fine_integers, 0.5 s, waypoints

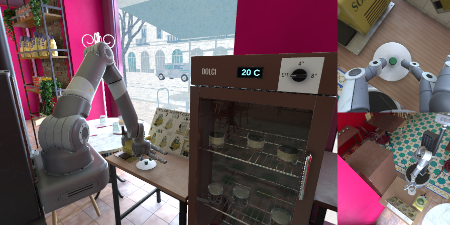R 513 273 58, 39 32 -86, 69 -72 4, 36, tips 0 -30 176, 30 125 157, 0 29 178, -30 125 157. Base. Camera -32 -650 639, 60 76 -26, 78 -62 -1
51281,27341,5774,-26762,-10867,-7446,3556,0,-3036,17574,3034,12472,15702,0,2851,17824,-3034,12451,15706,0,0,0

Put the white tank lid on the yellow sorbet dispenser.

51701,27719,3473,-26758,-10870,-7452,3549,0,-2993,17564,3034,12468,15713,0,2859,17818,-3034,12457,15699,1,0,1
